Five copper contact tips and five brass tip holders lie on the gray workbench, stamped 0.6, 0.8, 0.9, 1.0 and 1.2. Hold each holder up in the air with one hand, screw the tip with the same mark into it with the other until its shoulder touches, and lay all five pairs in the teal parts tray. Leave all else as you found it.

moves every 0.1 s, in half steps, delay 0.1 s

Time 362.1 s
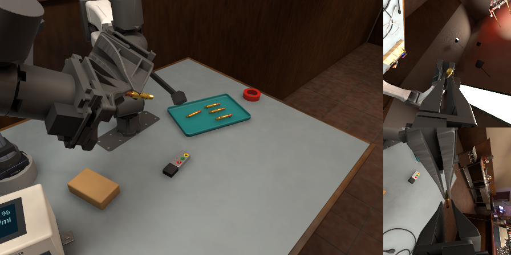C538 R477548346576539552538408514020 L486562341502491400557418508009

R501498502402446408500
R501498502402444408500
R501500502402444408500
R501500504402444408500
R501498504402444408500
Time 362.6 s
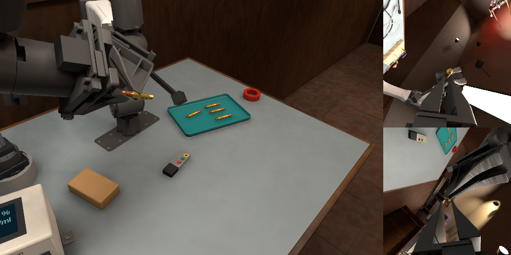C538 R477548346575528559463443574020 L486562341502491400557418508009

R499494502404444409500
R498490499405444407500
R496490499403444406500
R496494501403444406500
R496500501402444408500
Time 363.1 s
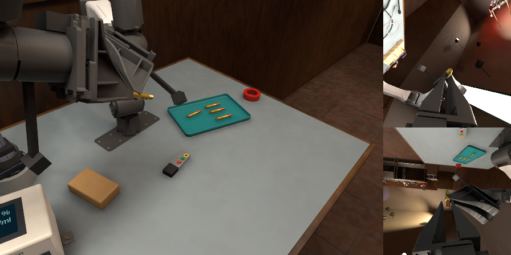C538 R478548346567527570426538556020 L486562341502491400557418508009

R498502499404446410500
R498504499403446412500
R496502499413452421500
R494500500429458434500
R493498502455472457500
